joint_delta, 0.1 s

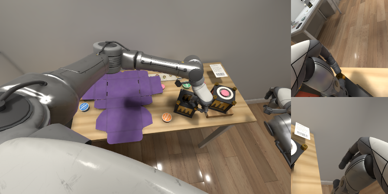R joints 12 43 -22 121 9 -68 42, 625 -336 993, 31 -6 -95, 95 0 31, 14, tips 16 29 122, 18 72 124, 7 47 80, -11 43 71. L joints 62 27 -72 96 90 -58 -43, 533 -72 906, 1 1 -100, 40 92 1, 4, tips 17 -37 122, 18 -66 123, 7 -48 68, -11 -46 61. Torso joints 823. Base. Head 24 56. Camera 120 27 1509, 51 23 -83, 40 -92 0

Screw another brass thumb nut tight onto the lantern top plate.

R500500501500501501500499t500500500i500500500m500500500r500500500 L540435512376632352214496t501489496i501510496m500499500r500499500 B500500500 E499500
